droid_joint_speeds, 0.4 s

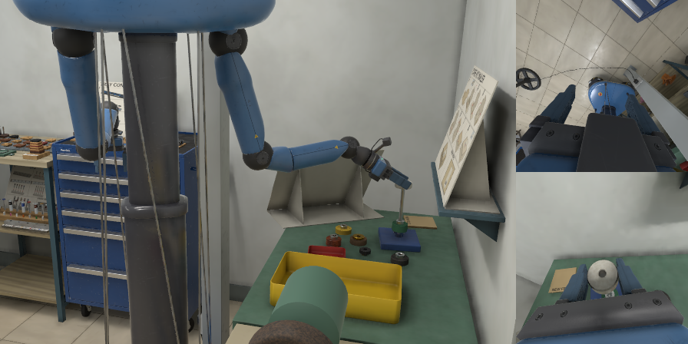R joints 78 10 88 -32 -44 -143, 121 -812 1042, -20 -85 -50, -97 23 0, 51. L joints -2 15 93 0 -108 2, 523 199 998, 0 0 -100, 0 -100 0, 94. Torso joints 838. Base. Camera -1531 -89 1568, 95 -13 -28, -13 -99 2

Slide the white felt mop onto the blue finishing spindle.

[0.00, 0.03, -0.50, -0.33, 0.37, 0.43, 0.49, 0.00, 0.00, 0.00, 0.00, 0.00, 0.00, 0.00, 0.000, 0.000, 0.000, 0.000]
